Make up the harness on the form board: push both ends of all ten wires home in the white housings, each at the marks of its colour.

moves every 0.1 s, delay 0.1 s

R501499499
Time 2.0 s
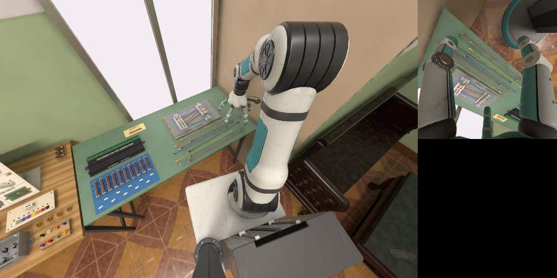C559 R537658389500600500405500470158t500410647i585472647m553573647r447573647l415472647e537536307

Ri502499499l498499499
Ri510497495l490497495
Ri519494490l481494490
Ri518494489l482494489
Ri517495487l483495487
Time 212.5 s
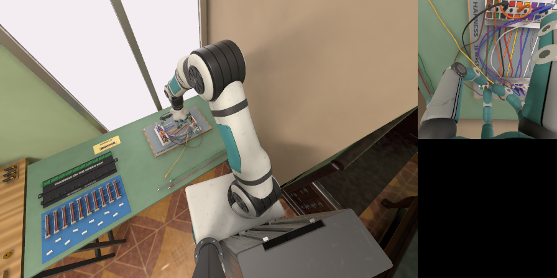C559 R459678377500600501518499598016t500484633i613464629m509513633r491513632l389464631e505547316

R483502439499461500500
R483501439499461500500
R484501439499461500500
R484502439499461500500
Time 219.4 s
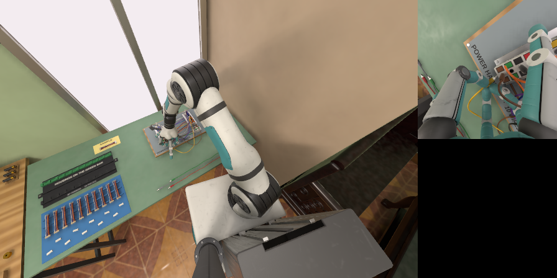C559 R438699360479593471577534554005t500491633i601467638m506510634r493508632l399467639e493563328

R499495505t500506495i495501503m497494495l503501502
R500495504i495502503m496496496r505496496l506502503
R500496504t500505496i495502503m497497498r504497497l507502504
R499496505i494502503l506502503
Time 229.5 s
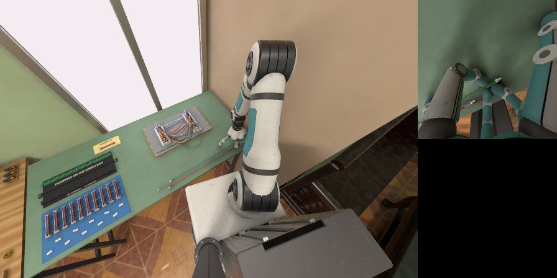C559 R545710370508599489554486417010t500488631i613463628m508511633r492510633l387464629e539555336

Rt500504501m497496500r503496500
Rt500499501i500500501m500500499r504496500
Rt500501500m498498498r502499498
Rt500503498i498501503m496496497r503497497l503501503
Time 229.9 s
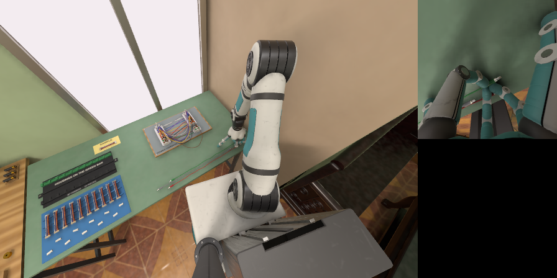C559 R545710370508599488554486417005t500490632i614463628m507509633r494507634l387463629e539555336

Ri495502505r503497497l505501504
Ri495502505l506502505
Ri494502505m497496497
hold
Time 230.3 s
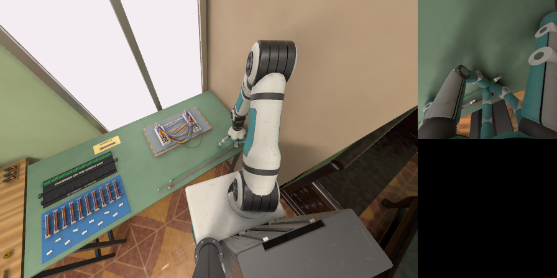C559 R545710370508599489554486417004t500490632i612464630m506509634r494507633l388464630e539555336

hold
R497485499501495502500i494502505
R492467500504489503500
R486456501506483505500t500504498i494502505r503497497l505501504
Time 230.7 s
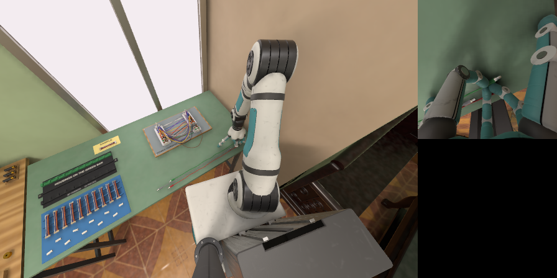C559 R543705370506599491559489420004t500490632i608465633m507509633r494507633l392465633e538549330

R480455502506478507500t500504497i494502505m496495496r504497496l505501504
R471465504506471508500t500505497i494502504r504496496l506502504
R463479505506466509500t500505496i495501503m496494495l506502504
R459490505504463510500t500506496i496501503r505496496l506502504
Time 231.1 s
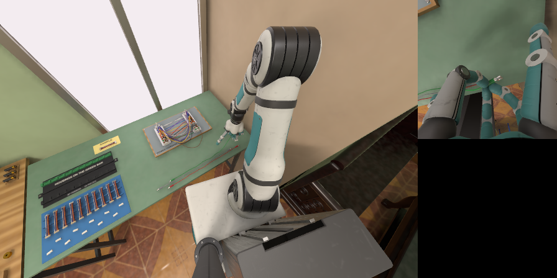C559 R530688372496600502588505453004t500490632i600468639m507509633r494507633l399467638e535540316

R458496506502463510500t500506495i494502504m495494494r505495495l505502503
R457498507501463510500l506502503
R457498506500463511500i497501502l506502503
R457498506498463511500i498500501
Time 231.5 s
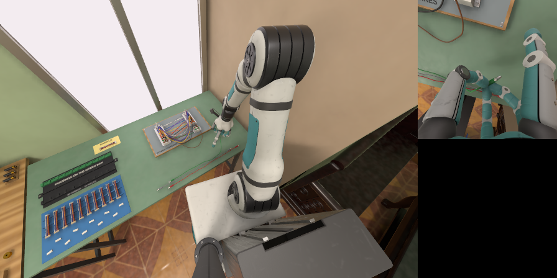C559 R513687374483599498599517500003t500491632i595469643m506509633r494507633l405469641e531542319

R457499507497463510500
R459504509495466509500l503501502
R464511509494471507500
R476522509494482503500i499501501l503501502
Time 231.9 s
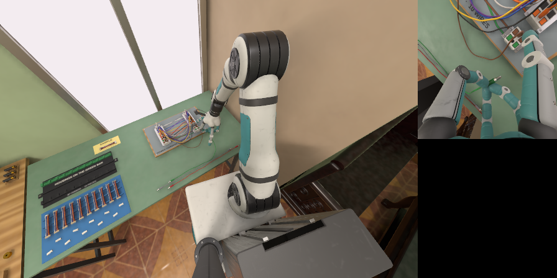C559 R495688377475595481582531548003t500491632i594469643m506509633r494507633l409470644e523550329

R488530509495494499500
R494530509496499498500
R496526507497500498500i501500499
R498515504
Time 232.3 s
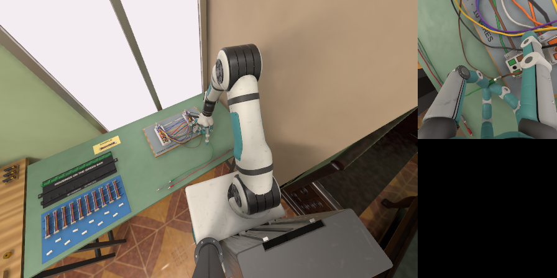C559 R489700381479593471577534554003t500491632i593470644m506509633r494507633l411471645e519562340

hold
R501499499i498500501
hold
hold
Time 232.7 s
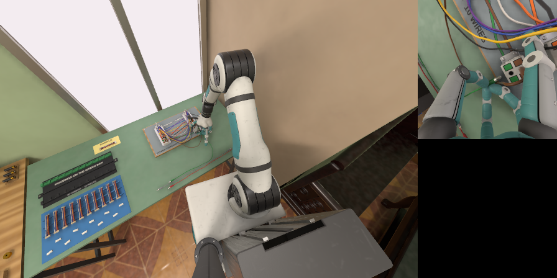C559 R488703382480593471577534554003t500491632i593470644m506509633r494507633l411471645e518563341

R500501504
R499501508
R497498505
R496494501
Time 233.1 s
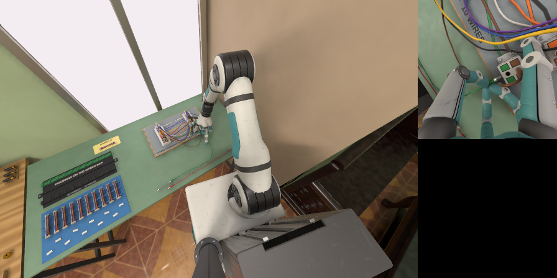C559 R488703384480593471577534554003t500491632i592470644m506509633r494507633l411471645e518564342

R497492501
R498492502
R498492504
R498492505
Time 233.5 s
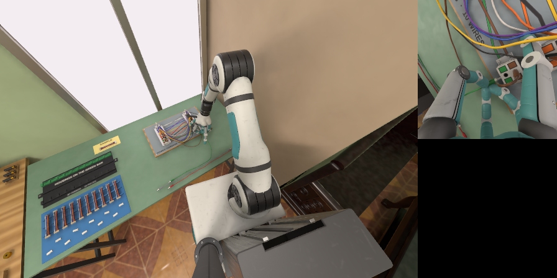C559 R487701384480593470577534554004t500490632i591470645m505510634r493506633l411471645e517563341

R498493506
R499494506
R499494506
R499495505t500505496m498496497r505497497
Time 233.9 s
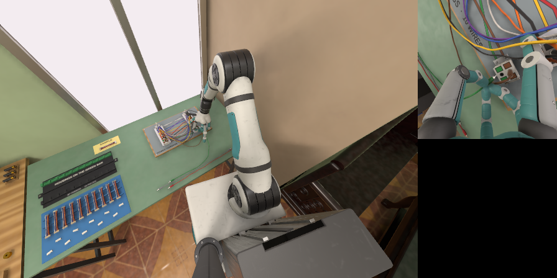C559 R486698386480593471577534554002t500490633i591470645m505507631r493506633l411471645e518563340

R499496505
R500497505
R500497505
R499498504
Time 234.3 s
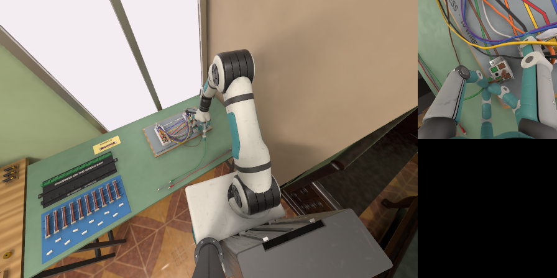C559 R485697389480593471577534554002t500490633i591470645m506506631r493506633l411471645e517563341

R499499504
R499498503
R500488501502500497500
R501479498505500493500
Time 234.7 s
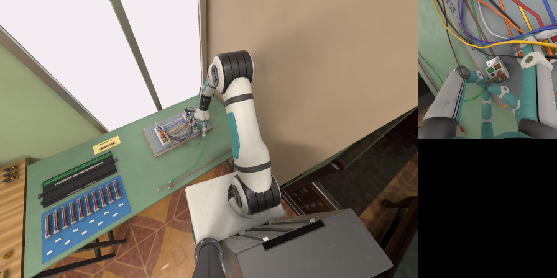C559 R485696390480594471577533554002t500491632i591470645m506505631r493507634l411471645e517563340

R497478495509500486500t500505496m497498498r505496495
R493484494511499481500t500504497
R491496497510499484500
R494506498507500489500t500505496r505495495
